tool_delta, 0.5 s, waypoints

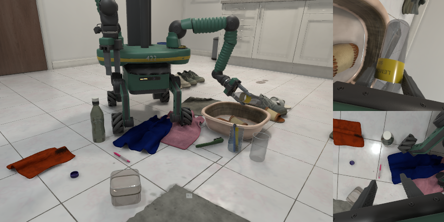R -235 207 1010, 1 100 0, 33 0 94, 60. L 478 414 1268, 54 41 -73, 35 -90 -25, 56. Base. Camera 600, 1 36 93, 100 -2 0

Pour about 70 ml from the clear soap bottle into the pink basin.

R500500500 L505488508493506516496 B500500500
